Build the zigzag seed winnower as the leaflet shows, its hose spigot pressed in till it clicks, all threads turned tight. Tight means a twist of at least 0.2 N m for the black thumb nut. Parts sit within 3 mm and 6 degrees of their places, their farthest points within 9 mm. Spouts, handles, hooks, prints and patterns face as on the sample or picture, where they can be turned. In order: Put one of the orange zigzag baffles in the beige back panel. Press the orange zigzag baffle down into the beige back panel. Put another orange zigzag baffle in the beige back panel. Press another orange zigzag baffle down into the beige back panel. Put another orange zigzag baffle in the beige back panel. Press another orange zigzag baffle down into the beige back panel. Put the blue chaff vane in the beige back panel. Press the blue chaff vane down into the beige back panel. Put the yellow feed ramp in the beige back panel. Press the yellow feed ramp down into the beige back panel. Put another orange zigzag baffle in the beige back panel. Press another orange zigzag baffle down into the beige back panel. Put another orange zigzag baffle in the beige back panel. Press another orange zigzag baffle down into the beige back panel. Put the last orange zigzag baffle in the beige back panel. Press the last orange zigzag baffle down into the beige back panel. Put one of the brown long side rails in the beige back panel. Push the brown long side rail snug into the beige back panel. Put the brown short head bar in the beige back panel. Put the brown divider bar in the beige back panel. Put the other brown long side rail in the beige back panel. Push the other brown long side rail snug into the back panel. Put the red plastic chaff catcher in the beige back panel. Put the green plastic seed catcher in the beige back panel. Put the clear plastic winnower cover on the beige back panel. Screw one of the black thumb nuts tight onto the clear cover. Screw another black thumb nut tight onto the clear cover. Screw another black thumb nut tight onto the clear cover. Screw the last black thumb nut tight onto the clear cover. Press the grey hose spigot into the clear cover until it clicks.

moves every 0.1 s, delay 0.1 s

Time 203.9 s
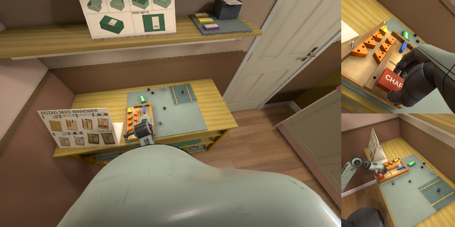C556 R454680339500600499483501598043t520524649i530585650m508585650r487552567e496660240 E480557

R500506499502499499500
R500510499
R500511500
R500511500
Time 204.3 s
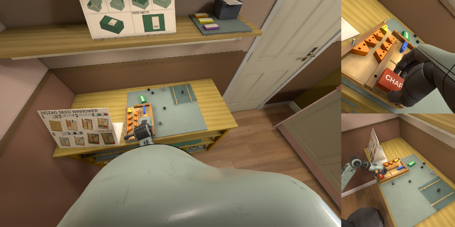C556 R454683338502600501482499598043t520524649i530585650m508585650r487552567e497660237 E480557

R500510500
R500509500
R500507500
R500505500
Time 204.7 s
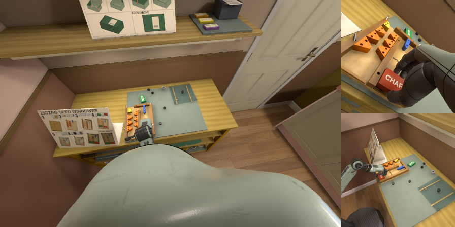C556 R454687339501600501482499598043t520524649i530585650m508585650r487552567e498659236 E480557

hold
hold
hold
R501500499t500508499i500496499m500496499
R501499498499500501500t500501500i500499500m500499500
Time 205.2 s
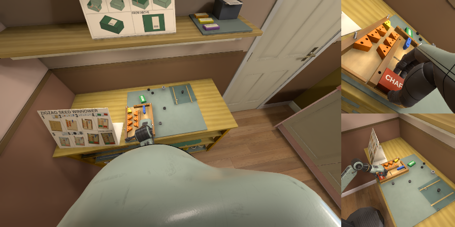C556 R454688339501600502482499598043t520523649i530586650m508585650r487552567e498659235 E480557

R501499497t500499500i500501500m500501500
R501499497499501501500
R500498497t500499500i500501500m500501500
R500497498t500498500
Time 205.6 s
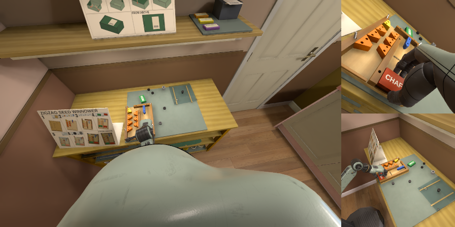C556 R454687337500600500483500598047t519522649i531588650m508588650r487552567e498659235 E480557

R500493499t500495500i500504500m500504500r500500501
R500488499t500496500i500506500m500507499r500498505
R500484500t500498500m500506499r500496508
R500484500i500502500m500502500r500497508
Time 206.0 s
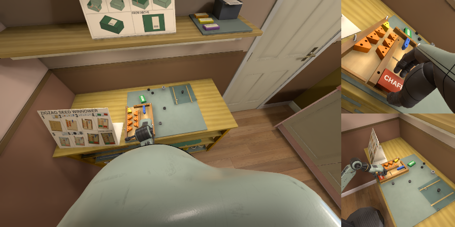C556 R454684337500600500483500599056t519518649i531593650m508593650r487551570e497659236 E480557

R500490500r500499507
Rr500500505
hold
hold
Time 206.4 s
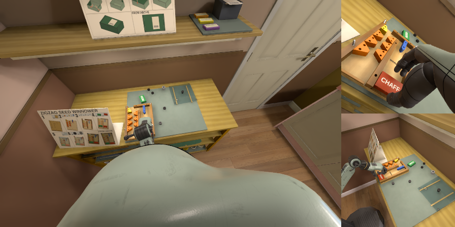C556 R454680337500600500483500598057t519518649i531594650m508594650r487549579e497660238 E480557

R498495507500503501500t500497500i500503500m500503500
R496492516500507502500t500494500i500506500m500506500
R494494529500513503500
R492497541500518504500
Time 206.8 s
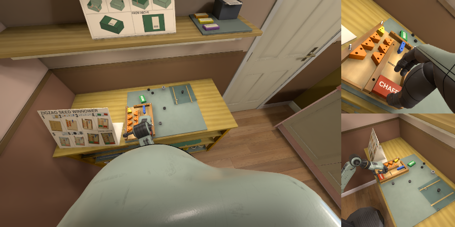C556 R453678342498600500490499600064t519514649i531598650m508598650r487549579e493660245 E480557

R489499551500522506500
R488500555501525506500
R488500556502526506500
R487499556503525506500
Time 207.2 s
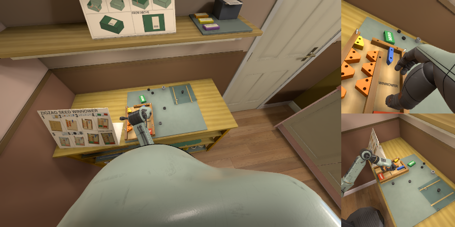C556 R448678364490599502525500597068t519513649i531600650m508600650r487549579e483657265 E480557

R487499556503525506500
R487500555504526506500
R488500552505525505500
R488500549505523504500
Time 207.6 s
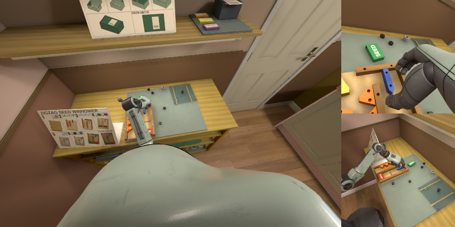C556 R442678389483598512560501580068t519513649i531600650m508600650r487549579e473649285 E480557

R489500545505521504500
R491500539505518503500
R491500536505517502500
R492500533504516502500
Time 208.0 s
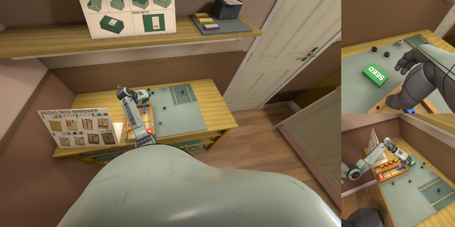C556 R438678409483596523581500559068t519513649i531600650m508600650r487549579e463637301 E480557

R493500530504514502500
R494503525503511502500
R496510515502507501500
R498515507501504500500
